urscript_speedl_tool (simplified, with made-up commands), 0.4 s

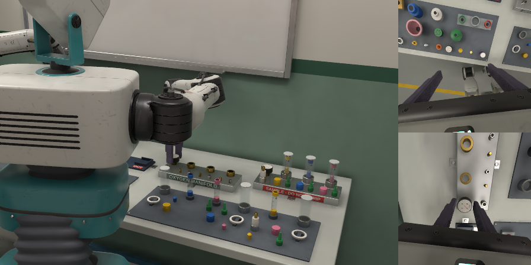R -73 622 1452, 0 100 0, -49 0 -87, 48. L -405 427 1228, 0 100 0, 100 0 -9, 128. Base. Camera 1435, 1 34 94, 100 -3 0

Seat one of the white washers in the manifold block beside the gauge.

right: speedl(in_tool([0.001, 0.008, -0.061, 0.00, 0.00, -1.16]), a=5)
right: rq_move(140)
left: speedl(in_tool([0.000, 0.000, 0.000, 0.00, 0.00, 0.00]), a=5)
left: rq_move(0)
set_base([0.000, 0.000, 0.000])
